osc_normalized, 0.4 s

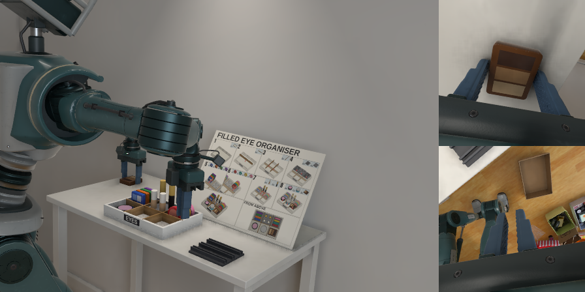R 298 -302 160, 0 0 -100, -5 -100 0, 13. L 484 414 15, 0 0 -100, -36 93 0, 63. Base. Camera -296 -1292 604, 56 80 -23, 83 -56 7

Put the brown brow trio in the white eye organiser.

[0.000, 0.000, 0.000, 0.000, 0.000, 0.000, 0.77, -0.001, -0.009, 0.016, 0.000, 0.000, 0.000, 0.08, 0.000, 0.000, 0.000]
